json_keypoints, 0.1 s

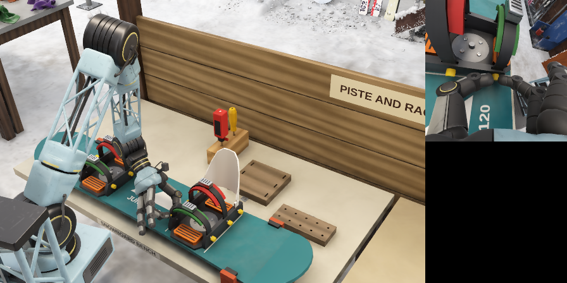R 410 -178 87, -39 -67 -63, -92 28 26, 7, tips 0 -17 158, 30 110 168, 0 13 160, -30 110 169. Base. Camera -652 -810 1239, 75 33 -58, 36 -93 -6
{"arm": {"points": [456.3, -97.1, 163.1, 422.3, -181.6, 83.9, 397.4, -174.0, 91.1], "thumb": [0.0, -17.1, 158.3], "index": [30.3, 109.6, 168.3], "middle": [0.0, 13.3, 160.2], "ring": [-30.3, 109.5, 168.8]}, "base": [0.0, 0.0, 0.000]}

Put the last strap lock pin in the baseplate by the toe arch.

{"arm": {"points": [455.4, -98.7, 163.0, 418.1, -182.3, 84.7, 399.7, -176.7, 90.0], "thumb": [0.0, -14.6, 157.0], "index": [30.3, 109.8, 168.5], "middle": [0.0, 9.3, 158.2]}}
